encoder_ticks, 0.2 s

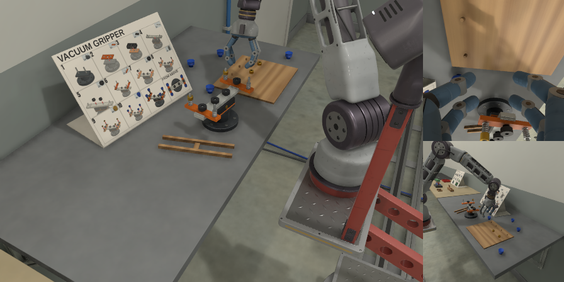R joints 39 32 94 13 68 126, 739 -288 110, -4 31 -95, -99 -14 0, 48, tips 19 -31 147, 18 34 146, -18 29 147, -18 -29 147. Torso joints 379. Base. Camera 270 809 750, 36 -67 -65, -88 -47 0
2489,2408,3123,2201,2818,3485,48,19,-31,147,18,34,146,-18,29,147,-18,-29,147,379,0,0,2048

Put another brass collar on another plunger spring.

2503,2422,3126,2110,2714,3467,46,19,-30,147,18,33,146,-18,30,146,-18,-30,146,379,0,0,2048
